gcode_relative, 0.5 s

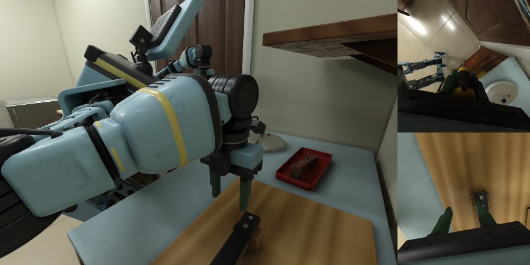R 348 -468 98, 2 0 -100, 67 -74 1, 54. L 427 253 230, -2 -1 -100, 97 -24 -1, 33. Base. Camera 248 -761 349, 13 93 -33, 99 -15 -3

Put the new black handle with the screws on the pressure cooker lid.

T1 G91 G1 X-8.8 Y-65.6 Z5.7 A-0.1 B0.7 C1.3 S54.4
T2 G91 G1 X0.0 Y0.0 Z0.0 A0.0 B0.0 C0.0 S0.0
